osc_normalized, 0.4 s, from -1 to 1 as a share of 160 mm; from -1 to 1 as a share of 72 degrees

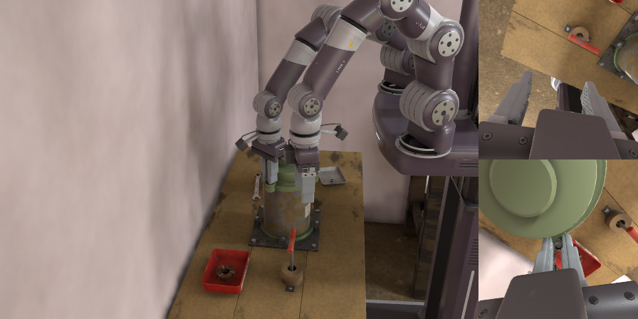R 446 93 969, -1 0 -100, -74 67 0, 12. L 349 320 1075, -1 0 -100, 20 -98 0, 66. Base. Camera 355 1351 1728, 12 -87 -48, -99 -11 -5

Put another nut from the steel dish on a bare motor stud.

[-0.003, 0.001, -0.003, 0.000, 0.005, 0.323, 0.42, -0.001, -0.002, 0.001, 0.000, 0.000, 0.000, -0.40, 0.000, 0.000, 0.000]
